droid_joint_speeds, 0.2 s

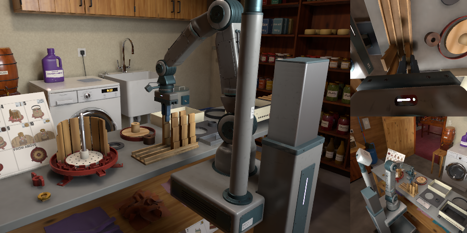R joints -16 5 -9 126 1 49 -86, 418 46 903, 0 0 -100, 100 2 0, 9. Torso joints 402. Base. Camera -539 772 1265, 74 -61 -28, -63 -78 1

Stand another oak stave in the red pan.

[0.00, -0.04, 0.00, -0.01, -0.01, 0.05, 0.01, 1.00, 0.000, 0.000, 0.000, 0.00]
